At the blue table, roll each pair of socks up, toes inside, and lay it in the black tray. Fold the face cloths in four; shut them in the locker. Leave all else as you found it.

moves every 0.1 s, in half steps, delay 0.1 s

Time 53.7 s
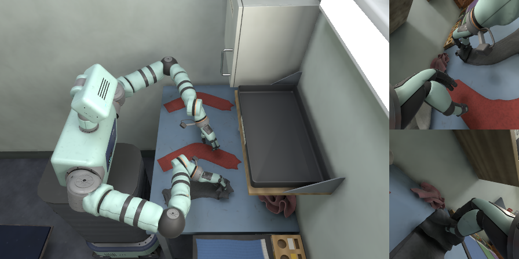C550 R522751378553582479576443469001t514530605i518545606m504544606e474704324 L510744428500600500427500569043t513488605i517433605m503433605e462692511

R482514508496498488500e494540506
R482514508496496488500e492540506
R484514508496496488500e492538506
R490514504e494528504
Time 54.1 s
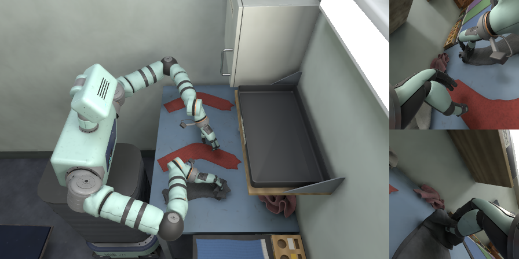C550 R519755380560577477572436473001t514531605i518545606m504544606e473714325 L510744428500600500427500569043t513488605i517433605m503433605e462692511

R492516502e494522504
R494514502e494520502
R494512500e494516502
R496508498
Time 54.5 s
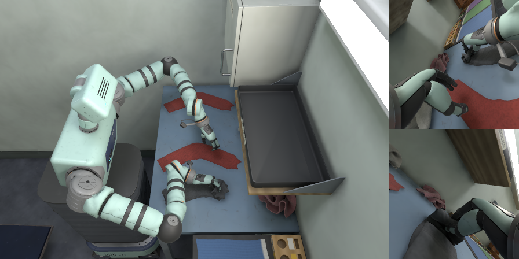C550 R518758381563575477570433474001t514531605i518545606m504544606e471720325 L510743428500600500427500569043t513488605i517433605m503433605e462692511

hold
hold
R498498500
Rt504537479i497473485
R494498502t503528486i498481490m500492494
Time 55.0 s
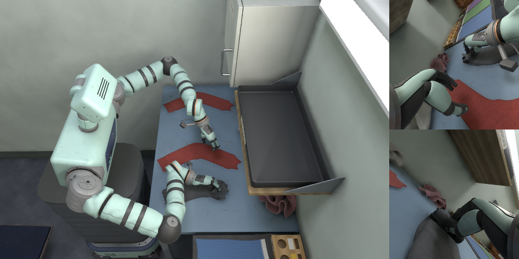C550 R518760381563575477570433474001t514531605i518545606m504544606e470721325 L510744428500600500427500569043t513488605i517433605m503433605e462692511

R492496504t500509496i499498498m499502498e494516500
R490496504t499495500i500508499m499509499e492522500
R490496504t499492500i500510499m499509499e494518500
R490496504t499491500i500508498m499508499e494516502
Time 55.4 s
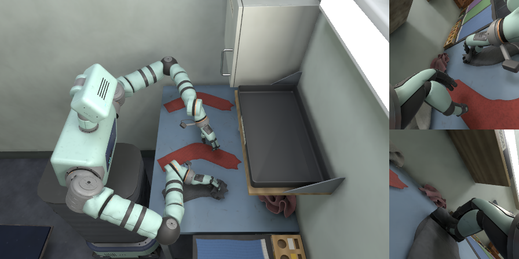C550 R516760381562575477570434474007t513530604i518550606m504550605e469724325 L510744428500600500427500569043t513488605i517433605m503433605e462692511

R490496502t500494500i500505499m500504500e494516502
R490496502t500498500i500501500m500501500e494514502
R492496504t500502500i500502501m500501500e492514502
R492496504t501510498i500497499m500498499e492514502
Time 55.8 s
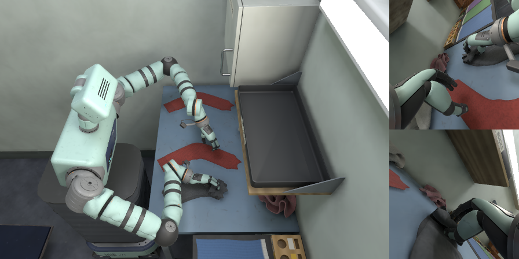C550 R515759382563575477570433474020t513523604i518556605m503555605e467729325 L510743428500600500427500569043t513488605i517433605m503433605e462692511

R492496502t502517495i499491497m500495498e494512502
R492496502t502521493i499488496m500493498e496512502
R494494502t501514495m500495499e494512502
R494496502t501507498i500495499m500498500e494512502
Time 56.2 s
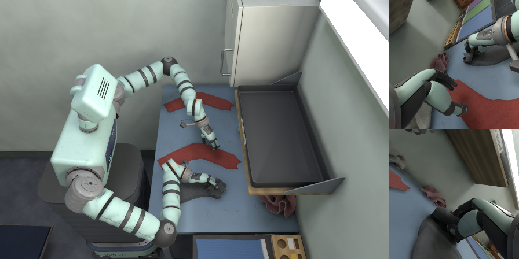C550 R514759383563575477570433474003t513535601i517551603m503552604e465732325 L510744428500600500427500569043t513488605i517433605m503433605e462692511

R492496502t501504499i500497500e494510504
R492496502t500501500i500498500m500499500e494510504
R492494502t500499500i500499500e494510504
R490496504500500500500t500498501i500500501m500500501e494514504
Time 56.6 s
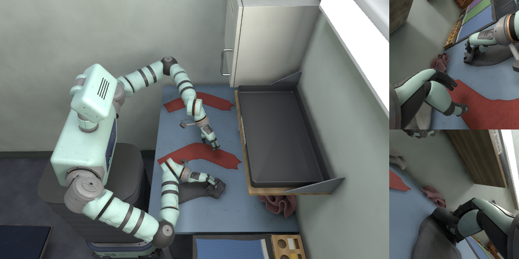C550 R513759384563575477570433474004t513535602i517551604m503552604e463735325 L510743428500600500427500569043t513488605i517433605m503433605e462692511

R488498506500500502500t500497501i500501501e492518506
R486496508502500504500e490518506
R484496506502500504500e488516506
R484496506502500504500t500499501e490516506
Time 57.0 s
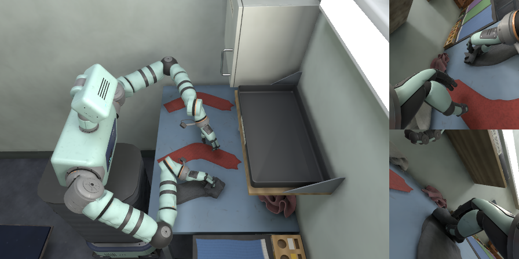C550 R510759385561576478571435473008t513532603i517552605m503552605e461740326 L510744428500600500427500569043t513488605i517433605m503433605e462692511

R484496508502500504500t500499501e490518508
R486498508502500504500e490518508
R488498506e490514508
R490496502500500502500
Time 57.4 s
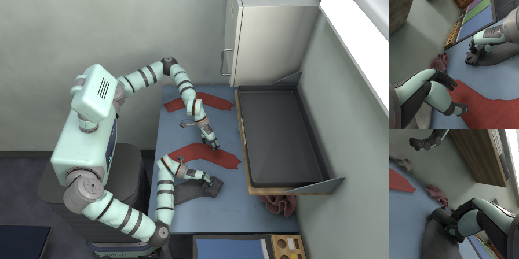C550 R507759387558579479574438472009t513530604i517552605m503552605e458744328 L510744428500600500427500569043t513488605i517433605m503433605e462692511

R494496500
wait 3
Rt500502500i500499500m500499500
Rt501512495i500492497m500495498
Rt503524489i500484494m501491496e498502500
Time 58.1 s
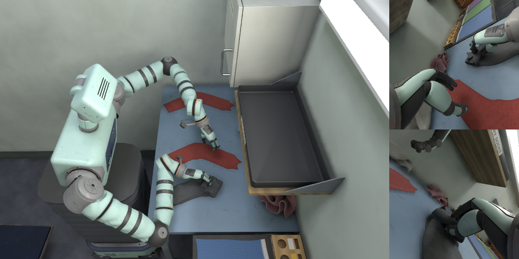C550 R506759387558579479574439473008t513530604i517552605m503552605e457746329 L510744428500600500427500569043t513488605i517433605m503433605e462692511

Rt505532481i499479490m501488494
hold
hold
Rm500489495
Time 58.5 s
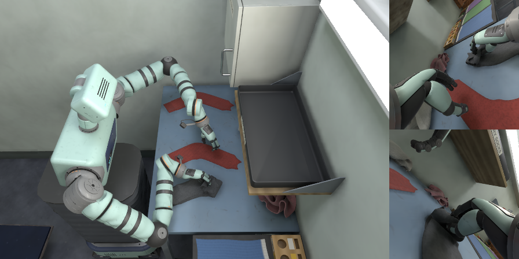C550 R506758387558579479574439473001t514535603i519549604m504549604e456746329 L510744428500600500427500569043t513488605i517433605m503433605e462692511

R498496500
R500494498i497480490
R508488494504500508500t504530482m501489495
R516482488508502518500m501489495
R522480486510502524500i499479490
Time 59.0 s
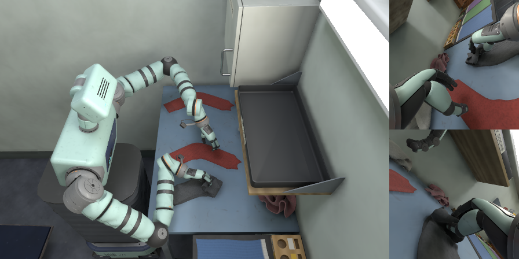C550 R508757386554582480577443471001t513535603i517549604m504548604e457746328 L510744428500600500427500569043t513488605i517433605m503433605e462692511

R522480486510502524500
R522480484510502524500
R522480484510502524500t504531481m500489494
R522478486508502524500e516480500
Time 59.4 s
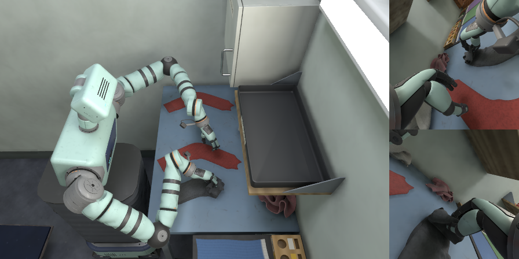C550 R513754383537592486585461466001t513535603i517548604m504548604e458743328 L510744428500600500427500569043t513488605i517433605m503433605e462692511

R522480486508502524500
R516488488510502524500m500489495
R510496492512502524500
R506498494510502522500
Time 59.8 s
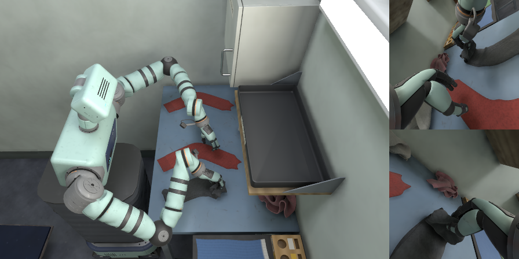C550 R517752381519598493591480463001t513535603i517548604m503548604e461741328 L510744428500600500427500569043t513488605i517433605m503433605e462692511

R504500494510500524500t505532481
R504500496512500524500i500479490
R506500496510500524500
R506500494510500524500m502489495e512484502
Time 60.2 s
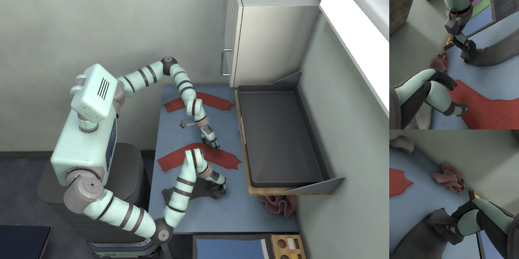C550 R518753380500600501592500461000t513534604i516548604m502547604e462740330 L510744428500600500427500569043t513488605i517433605m503433605e462692511

R506500494510502524500t505533480e516474494
R506500494510502524500e518466488
R506500494512500524500e518466486
R506500494512500524500
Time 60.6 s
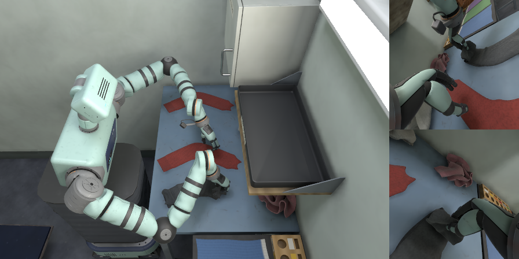C550 R519754379481598508590521461000t513534604i516547604m505547605e465735329 L510744428500600500427500569043t513488605i517433605m503433605e462692511

R506502494510502524500
R506502494510502522500
R504502494512502522500
R504502494512500524500
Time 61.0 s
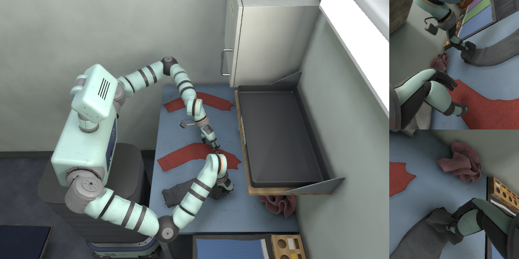C550 R521755379464592517584540463000t513534604i516547604m505546604e468730329 L510744428500600500427500569043t513488605i517433605m503433605e462692511

R506502494510500524500
R506502494510500524500
R506502496512502524500
R508508494512502524500
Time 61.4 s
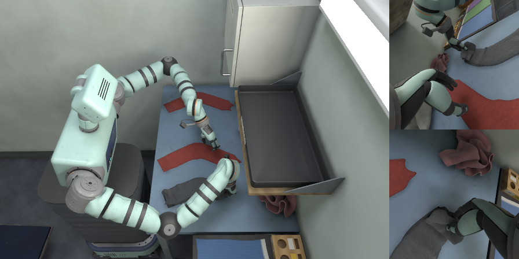C550 R522756378447581524574558467000t513533604i516546604m505546604e470727331 L510744428500600500427500569043t513488605i517433605m503433605e462692511

R512512490510500522500
R514514490510500522500
R514514490510500522500
R514508490506500514500
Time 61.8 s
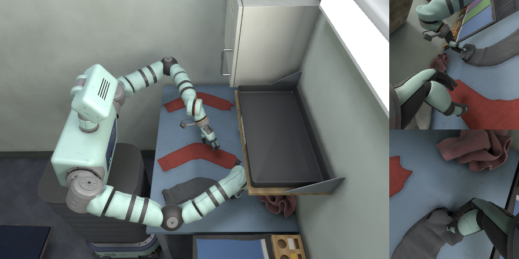C550 R525759376433568531562574472000t513533604i516546604m505546604e472723336 L510744428500600500427500569043t513488605i517433605m503433605e462692511

R514502488502500504500
R514500488
R514498490
R506498494
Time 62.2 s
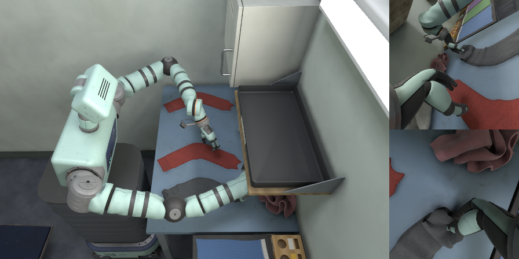C550 R529760374430564532558577474000t513533604i516546604m505546604e475719342 L510744428500600500427500569043t513488605i517433605m503433605e462692511

hold
hold
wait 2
R494496498
R492496496
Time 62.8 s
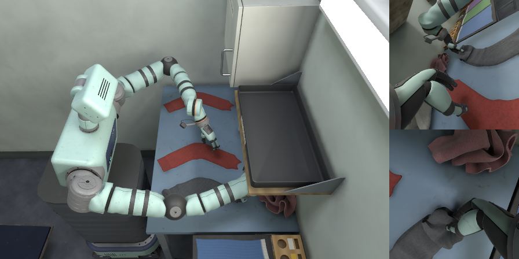C550 R530760373430564532559577474000t513533604i516546604m505546604e475717343 L510744428500600500427500569043t513488605i517433605m503433605e462692511

hold
hold
R494494500
hold
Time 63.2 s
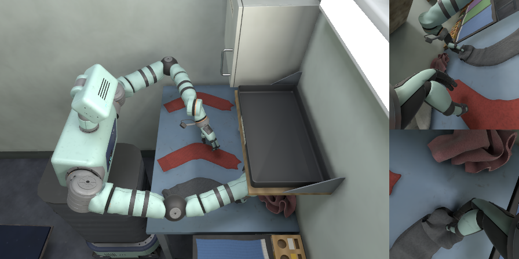C550 R530760373430564532559577474000t513533604i516546604m505546604e475718343 L510744428500600500427500569043t513488605i517433605m503433605e462692511

Rt504532482i500482491m499491495 L500498500500502500500t500495500i500504500m500504500
R494496500500500498500t502514494i501496498m499501499 L504502498498508500500t500489500i500510500m500510500
R494494500t500487501i501516502m498515501 L508504496496514498500t500487499i500512500m500512500
R494494498498500498500t499474500i500525501m499525501 L508506498496518498500t500488499i500511500m500512500
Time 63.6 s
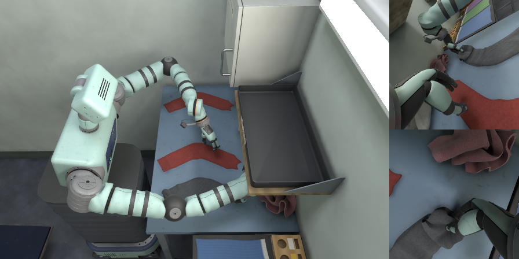C550 R530760373431565532559576473001t513533604i517546604m505547604e475718342 L510744427500600500429500571036t513485605i517436605m503436605e462693511

R494494498498500496500t499469500i500526500m499525500 L508506498498518498500t500498499i500502500m500501500
Rt499479500i500516500m500519500 L510506498498518498500t501489497i500506498m500503499
R494500498500500498500t500492500i500512500m500516500 L512508496496516498500t500500501i500503500m500504500
R494504498498500498500t500499500i500510500m500514500 L512508496496516500500t500499501m500505500
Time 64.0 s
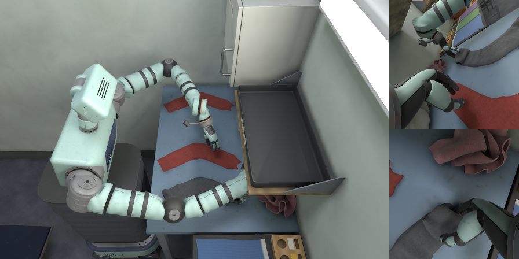C550 R529759373432567531561574473046t513507604i517567605m504565604e474719341 L513746427501600497440503580018t513475604i517445605m503444605e462696511

R496506498498500496500i501510499m500514500 L512506496496518500500t499501501i500501501m500504500
R498504496496500490500i501511499m500514500 L512506496496518498500t500495498i500503499
R500502494494500486500m500514501 L512508496498516498500t502481493i500512496m500506498
R500504494492500486500i501510500m499513501 L510506496498516498500t500500501i501500500m500499500
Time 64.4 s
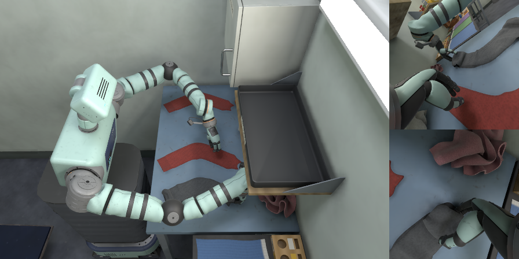C550 R529758373436572529565570471050t513506604i518570605m504570604e474721339 L515748427501600494451506587011t513472604i517449605m503450605e463700510

R502504494492500484500m499512501e492518494 L510506496496516498500t501493498i500504499m500503499
R502504494492500484500 L510506496496516498500t499508503i500495502m500498501
R500504496492500484500 L510506496496518498500
R500502496494500484500 L512506496498518498500i500497501m500498501
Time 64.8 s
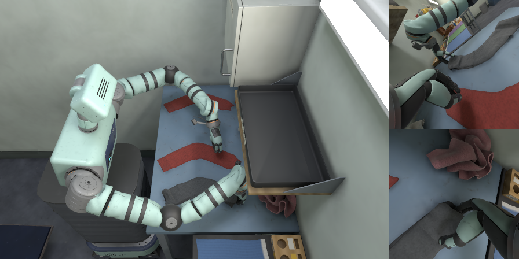C550 R531758373447581524574559467055t513506604i518574605m503575605e472724336 L518750426502600491462509592000t513465602i518453604m503452604e464703508

R500500496492500484500m500507501 L512506496498516498500
R496496496490502480500i500503500m500505501 L510506496496516500500
R494492498490502478500i500501500m500503501 L508506496496518500500
R492488502490500476500i500498500m500500501 L508506498498518498500
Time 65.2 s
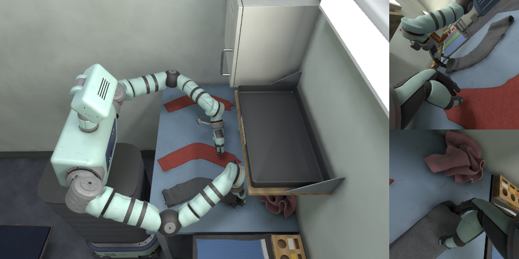C550 R532758372459589519581545463060t513506604i518578605m503580605e470727332 L521752425501599488475511596009t513471604i518450605m503450605e465708505

R492486502490500476500i500494500m500495500 L508504496496516498500
R492486500488500476500m500492499 L508504496496516498500
R492488502488500476500i500496500m500493499 L510506498498516498500
R494486502490500476500 L510508498498516498500
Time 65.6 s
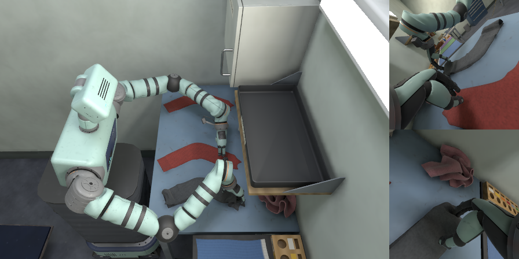C550 R531757372477597511588526460056t513506604i518574605m503577606e467730328 L523754425500599486488514598009t513471604i518450605m503450605e467711501

R494488500490500476500m500498500 L510506498496516498500
R492488502488500476500 L510504496496518498500
R492490502490500480500 L506504496498514498500
hold
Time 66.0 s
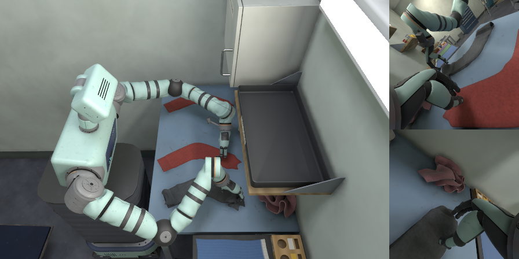C550 R531754372496600502591505459053t513506604i518573605m503572605e465733326 L526756424499599483502517599009t513471604i518450605m503450605e469714495

R498496500498500498500 L498498500500502500500
R498496500
hold
hold
